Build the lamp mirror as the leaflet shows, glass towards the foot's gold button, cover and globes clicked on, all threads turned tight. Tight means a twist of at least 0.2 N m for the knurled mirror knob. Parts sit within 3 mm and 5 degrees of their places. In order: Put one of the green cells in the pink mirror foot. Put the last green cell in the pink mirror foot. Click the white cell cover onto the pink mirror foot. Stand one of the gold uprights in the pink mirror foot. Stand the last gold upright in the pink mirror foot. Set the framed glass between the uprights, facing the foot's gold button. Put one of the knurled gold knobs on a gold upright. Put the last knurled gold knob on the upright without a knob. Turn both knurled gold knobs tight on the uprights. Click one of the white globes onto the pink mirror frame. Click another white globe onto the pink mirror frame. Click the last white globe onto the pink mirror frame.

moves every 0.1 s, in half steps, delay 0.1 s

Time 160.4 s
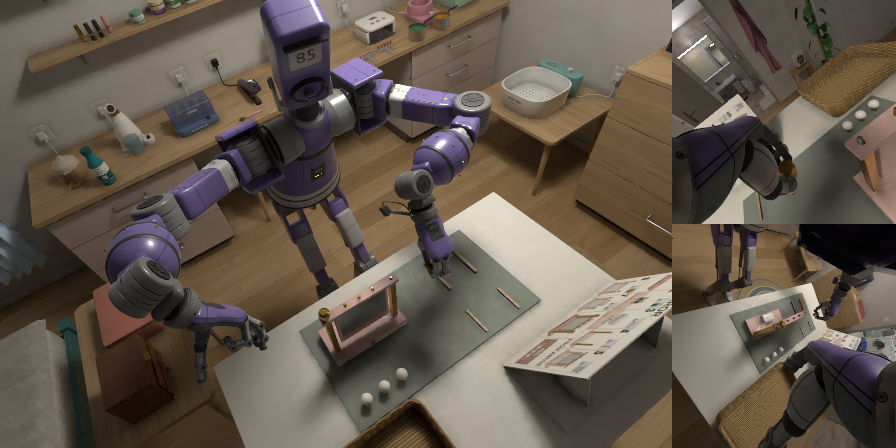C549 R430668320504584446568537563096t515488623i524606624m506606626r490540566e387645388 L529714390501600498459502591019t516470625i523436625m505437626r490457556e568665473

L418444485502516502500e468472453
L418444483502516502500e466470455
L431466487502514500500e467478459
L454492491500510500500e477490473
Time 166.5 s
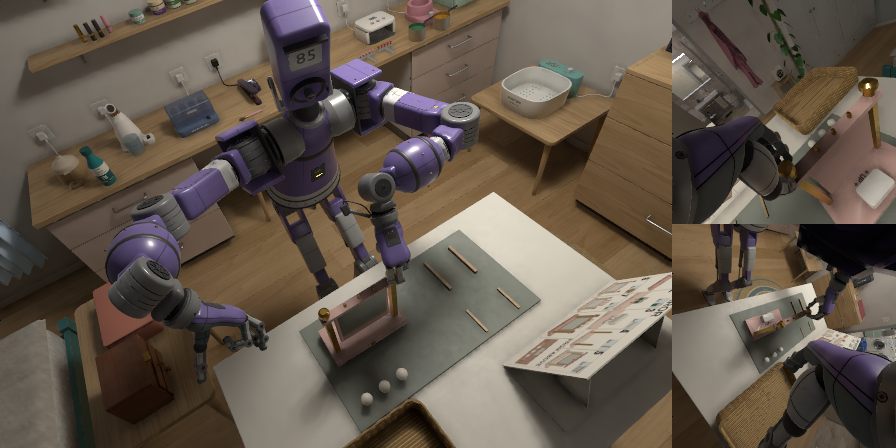C549 R430668320504584446568537563096t515488623i524606624m506606626r490540566e387645388 L506710385501600498473502596019t514470624i524436625m506437626r490457556e558662458

R543524542516522499500t500516501i500488501m500489500e487508504
R551532548520524497500t500512500i500488500m500489500e487504504
R551536554522526496500t500512500i500489500m500488500e487508504
R552538556521526494500t500509500i500489500m500488500
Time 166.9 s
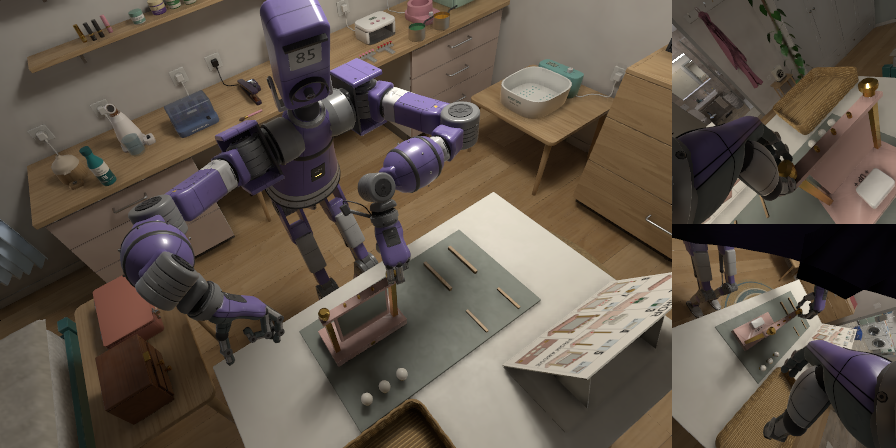C549 R438673328498589455577530557072t515506624i524592626m506594626r490540566e385646389 L506710385501600498473502596019t514470624i524436625m506437626r490457556e558661458

R550538557521526494500t500508500i500489500m500488500
R550542559523526494500i500489500m500488500 L500500500t504479493
R548544557523526492500i500495500m500495500
R548542557523526492500t500502500i500496500m500495500
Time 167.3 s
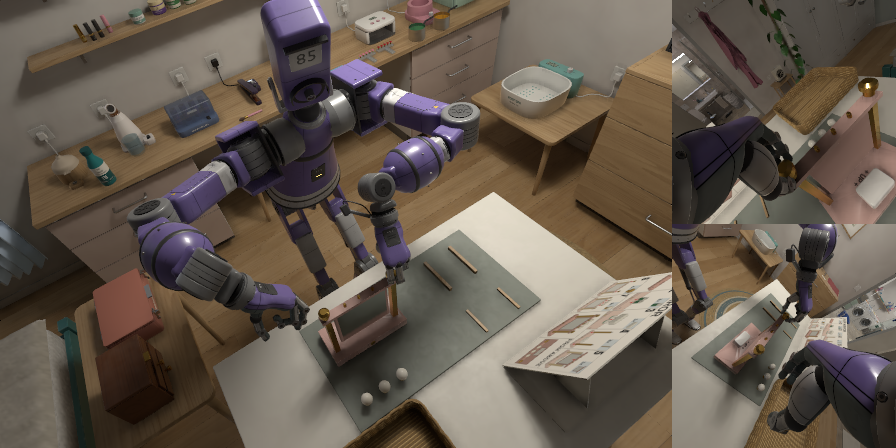C549 R449681341494595471588519544046t515516624i524578626m506578626r490540566e382650390 L506710385501600498473502596019t514470624i524436625m506437626r490457556e558662458

R546544559523526492500t500503500
R544546556523526492500t500503499i500497499m500497499e487512506
R539548552521524491500t501516497i499491498m500492497r500501498
R532548545519522491500t500501500i500499500m500499500r500501500
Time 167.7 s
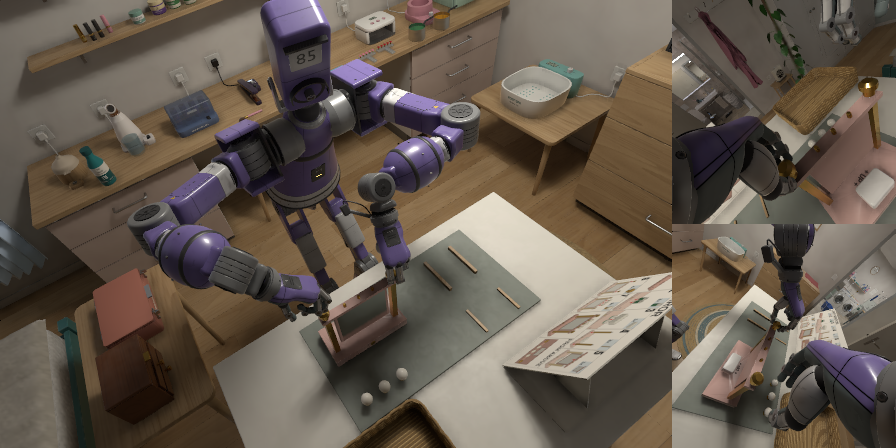C549 R459691354495599488595508529039t515519624i524573625m506574625r490540566e380653390 L506710385501600498473502596019t515470624i524436625m506437626r490457556e558662458

R521548531515516491500i500503501m500502501r500500501
R510536513509510494500
R503522504i500502500
R500508502502502500500
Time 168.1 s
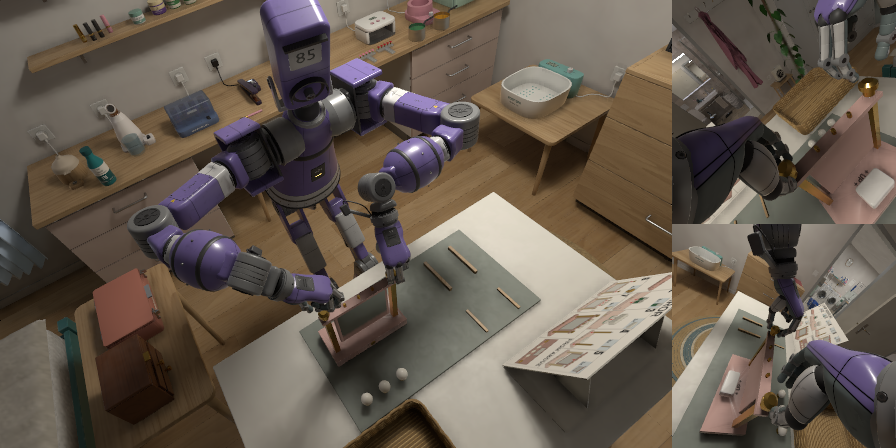C549 R464700361500600499599501517036t515521624i523573626m506573625r490540566e377657391 L506710385501600498473502596019t515470624i524436625m506437626r490457556e558662458

hold
hold
hold
R500516500t500501500m500499500
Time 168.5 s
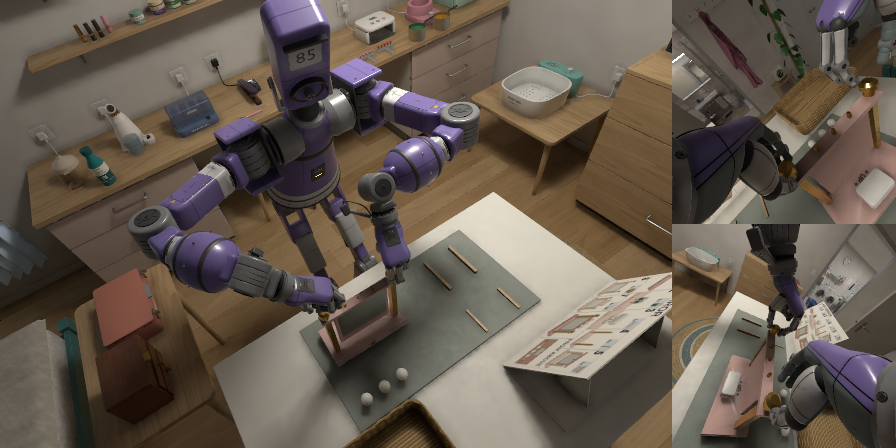C549 R464701361500600500599500516037t515521624i523573625m506573625r490540566e377657391 L506710385501600498473502596019t515470624i524436625m506437626r490457556e558662458

R500534502t501511498i500495499m500495498r500500499
R500540502t500502500i500498500m500498500r500500499
R500534500500500498500t501508498i500496499m500496499
R500520500t502519495i499490498m500490498r500500497
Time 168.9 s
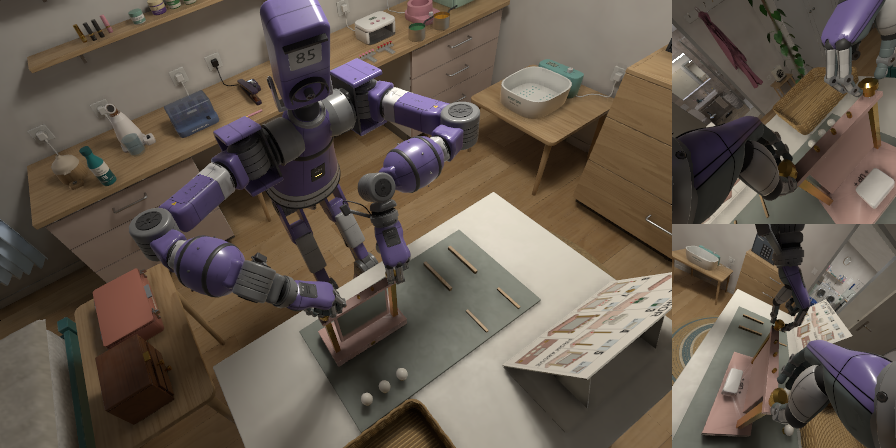C549 R464708361500600500599500516029t515526624i523571625m506570625r490540565e377659391 L506710385501600498473502596019t515470624i524436625m506437626r490457556e558662458

Rt503527491i499486497m499487496
Rt499491502i501503501m500503501r500500501
Rt499488502i500505501m500504501r500500503
Rt498487502i500506501m501505501
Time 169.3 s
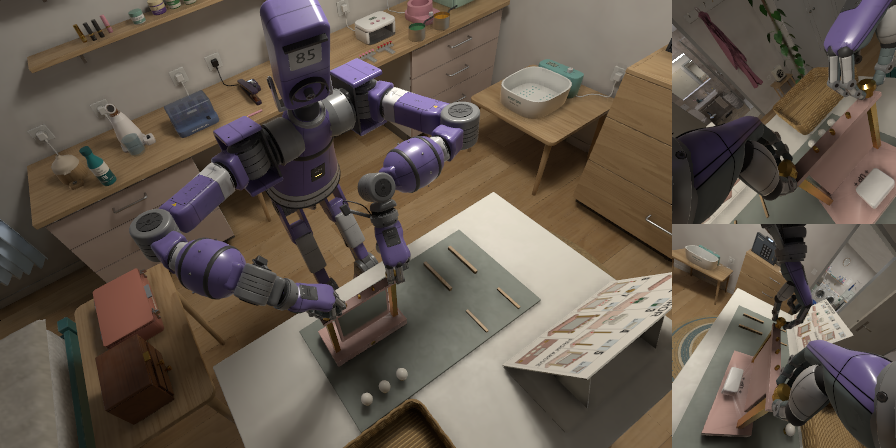C549 R464709361501600500599499516024t516529623i524567625m506568625r490540564e377660391 L506710385501600498473502596019t515470624i524436625m506437626r490457556e558662458

Rt499495501i500502501m500502501 Le500474502
Rt500501500e502494500 Le496448503
Ri500499500m500499500 Le492438503
Le488436504
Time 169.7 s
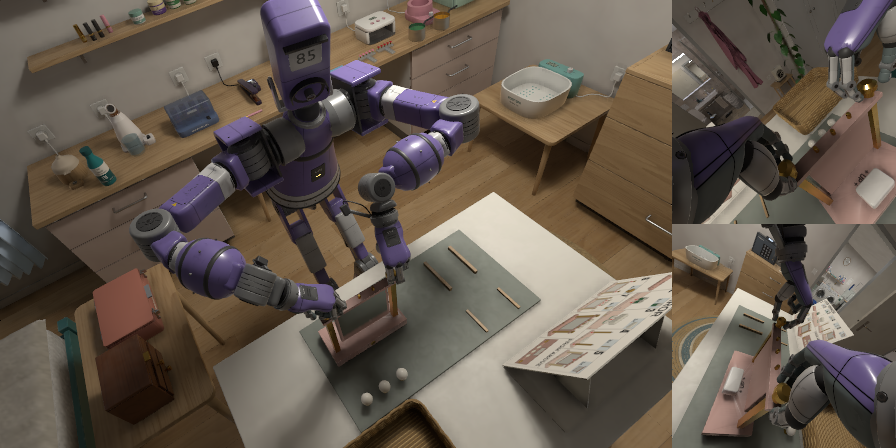C549 R464709361500600500599500516035t515521625i524571626m506571626r490540566e377659391 L506710385501600498473502596019t515470624i524436625m506437626r490457556e557656458

Rt500501500 Le486444502
Rt500501500
hold
hold
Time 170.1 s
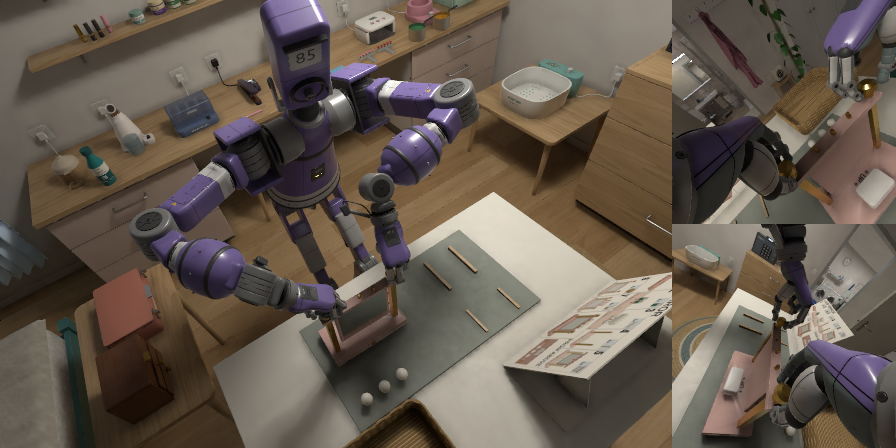C549 R464709361500600500599500516033t515523625i524570626m506571625r490540566e377659391 L505710385501600498473502596019t515470624i524436625m506437626r490457556e555646458

hold
Rt500504500i500496500m500496500 L500500500500500502500t503480494m500510497
R500500500500502502500t500505500i500494500m500495500 L500500500502502502500t502483495i498509497m500508497
R500500500500504502500t500505500m500495500 L502500500502504502500t502485495
R500500500500506500500t500505500i500496500m500495500 L502500500500506500500t502487497i498507498m500506498e501492504
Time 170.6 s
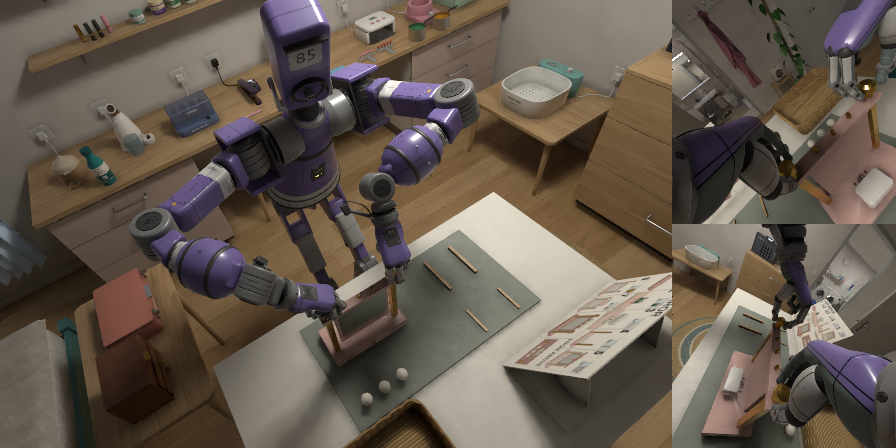C549 R464709361500600500599500515026t515526625i524567626m506567626r490540566e377659391 L505710385500600499474501596019t516471625i524436625m506437626r490457556e555646459

R500500500500514500500t501509498i499495499m500496499r500500499 L500500500500514500500t501488497e505496507
R500500500500524500500t502521493i498489497m499490496r500500497 L500500500500524500500t501486496
R500500500500540500500t504531487i498485494m499486493 L500500500500538500500t500487496
R500500500500554500500t503527490i498487495m499487494r500500497 L500500500500554500500
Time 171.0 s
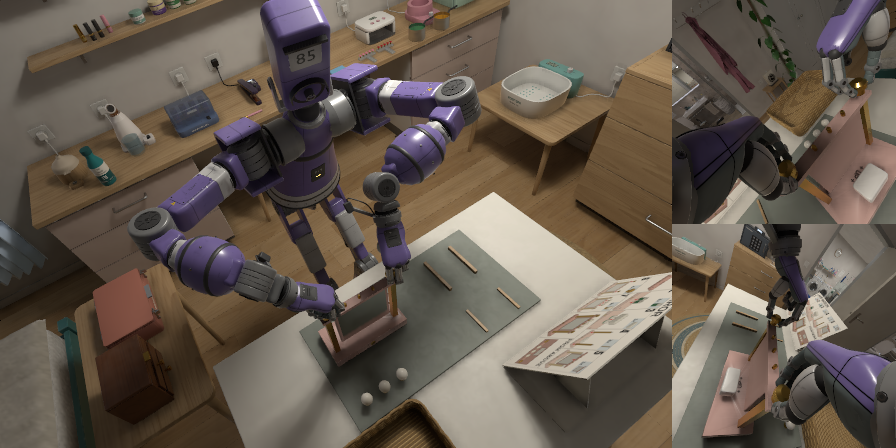C549 R464709361500600500600500505020t515529624i523564626m506565626r490540565e375659392 L506710385500600500484500599020t516471625i523436625m506438626r490457556e556646460

R500500502500568500500i498486495m500486494r500500497 L500500500500570500500e525514526
R500500502500578500500t503525491i498486496m500487495r500500497 L500500502500578500500t500483495i499509497m500507497
R500500500500582500500t503523491i498487496m500488495r500500497 L502500500500582500500t500482495m500508497
R500500500500582500500t503521493i498489497m500489496r500501497 L502500500498582500500
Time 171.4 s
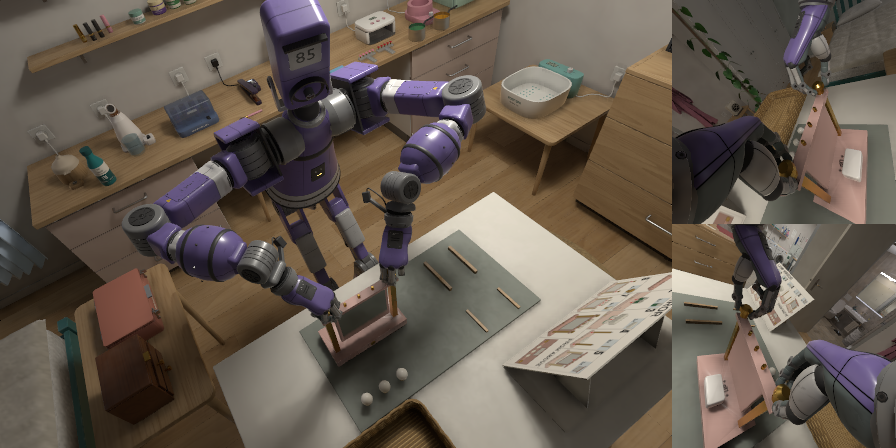C549 R464709362500600500591501459018t514530624i524563625m506564625r490540561e371658395 L505710385500600500531500595019t516471624i523436625m506438626r490457556e561649465

R502500500500586500500t503518494i498491497m500491496 L500500500498584500500t500481494i498509497
R502500498500588500500t503516495m500492497r500501498e542478473 L500500500500588500500t500482495
R502500498500594500500t502515496i499492498r500501498 L500500500500594498500t500483495
R500500500500598500500t502515496 L500500500500600498500
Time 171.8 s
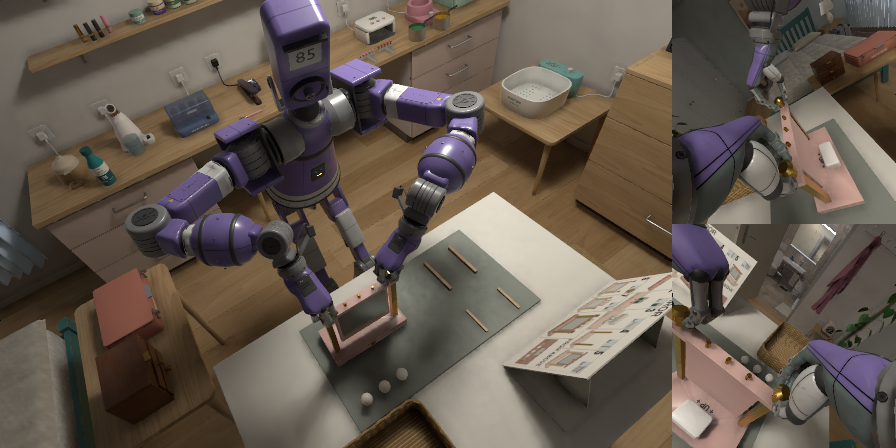C549 R464709361500600501551501414019t515530624i524563625m506564625r490541558e376656392 L506710385500600500580500560019t516471624i523436625m506438626r490457556e561660462

R500500500500600500500t502517495r500501499e589472461 L500500500500600500500
R500500500500596502500 L498500500500596500500t499484495m500507497
R500500500500586502500t503515496 L498500500498586500500
R500500502500568502500i498493498 L500500500500568498500i499508498
